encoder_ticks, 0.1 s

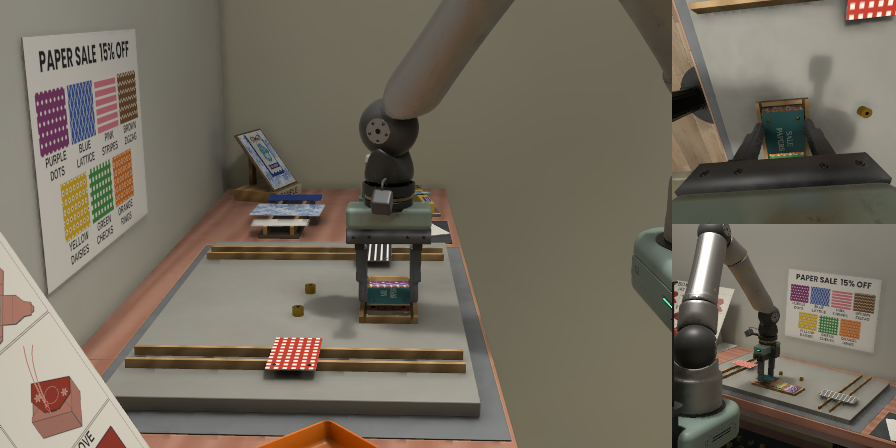R joints -33 37 -33 116 34 36 68, 492 53 52, 0 0 -100, 100 0 0, 57. Torso joints 519. Base. Camera 490 1142 422, 6 -97 -24, -100 -6 -1
1669,2474,1676,3372,2433,2454,2822,57,519,0,0,2048

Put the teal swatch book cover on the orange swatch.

1673,2479,1681,3372,2438,2448,2819,55,519,0,0,2048
